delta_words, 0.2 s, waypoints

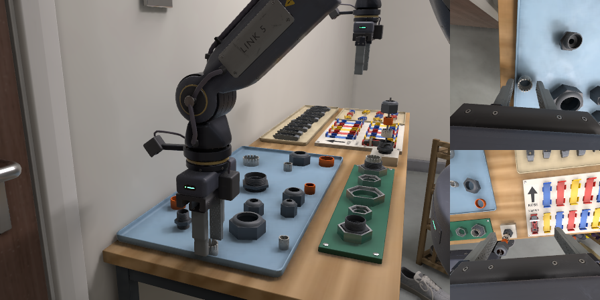R 373 108 1157, -1 100 0, 41 0 91, 110. L -27 315 581, 0 100 0, 41 0 91, 42. Base. Camera 1164, 0 28 96, 100 1 0

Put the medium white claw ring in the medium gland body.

R away 1 tipaway 0 L left 1 down 1 tipaway 0 close 20 B500500500
